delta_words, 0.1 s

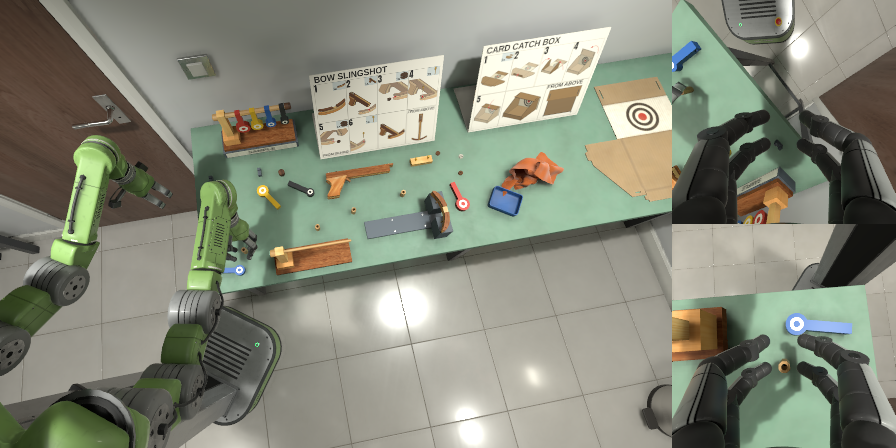R -294 1144 242, 5 91 -42, -99 0 -13, 30, tips 18 -23 147, 18 23 146, -18 23 146, -18 -23 147. L -527 1028 389, 9 100 -1, -87 8 48, 32, tips 19 24 147, 18 -24 146, -18 -24 146, -18 24 147. Base. Camera 2052, 0 96 28, 100 0 0

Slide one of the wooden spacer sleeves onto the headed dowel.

R down 14 away 2 cw 1 open 1i500500500m500500500r500500500 L right 0t500500500i500500500m500500500r500500500 B500500500
